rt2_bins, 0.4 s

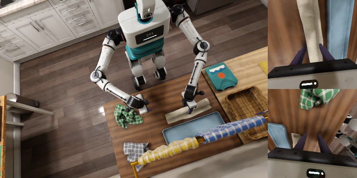R 549 -177 921, 1 34 -94, -100 3 0, 50. L 656 95 827, 28 -1 -96, 96 0 28, 63. Base. Camera 790 -226 1976, -37 -1 -93, 33 93 -14

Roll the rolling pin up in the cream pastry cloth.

0 128 128 128 128 128 128 156 128 128 128 128 128 128 145 128 128 128
